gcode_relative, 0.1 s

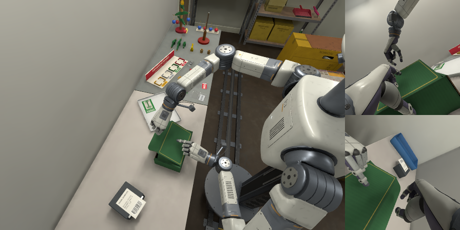R 586 88 192, 30 2 -95, -5 100 0, 13, tips 15 27 124, 15 67 125, 6 43 74, -9 40 65, -21 40 59. L 444 81 96, 76 -14 -64, -65 -3 -76, 68, tips 15 10 124, 15 -103 125, 7 -43 74, -10 -40 66, -21 -39 60. Base. Camera 372 459 909, 21 -55 -81, -92 -39 2

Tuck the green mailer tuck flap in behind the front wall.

T1 G91 G1 X0.0 Y0.0 Z0.0 A0.0 B0.0 C0.0 S12.9
T2 G91 G1 X0.0 Y0.0 Z0.0 A0.0 B0.0 C0.0 S67.8
